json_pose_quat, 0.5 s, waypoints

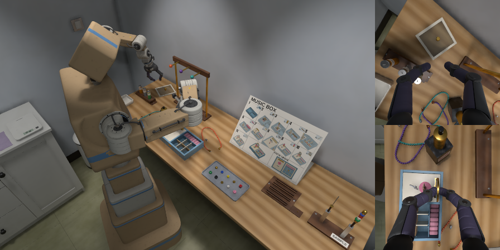R 393 47 141, -7 44 -90, 96 26 5, 0, tips 0 -7 146, 0 8 146. L 420 459 152, 30 12 -95, 79 -59 17, 28, tips 0 23 146, 0 -22 147. Base. Camera -10 -941 1069, 30 66 -69, 89 -45 -4
{"right": {"position": [0.393, 0.047, 0.141], "rotation": [0.163, -0.587, -0.777, -0.158], "gripper": 0.000, "thumb": [0.000, -0.007, 0.146], "index": [0.000, 0.008, 0.146]}, "left": {"position": [0.420, 0.459, 0.152], "rotation": [0.014, 0.876, 0.455, 0.162], "gripper": 0.028, "thumb": [0.000, 0.023, 0.146], "index": [0.000, -0.022, 0.147]}, "base": [0.000, 0.000, 0.000]}

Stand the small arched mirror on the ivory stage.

{"right": {"position": [0.393, 0.045, 0.133], "thumb": [0.000, 0.009, 0.138], "index": [0.000, -0.014, 0.134]}, "left": {"rotation": [0.013, 0.876, 0.455, 0.163], "gripper": 0.029, "index": [0.000, -0.023, 0.147]}}
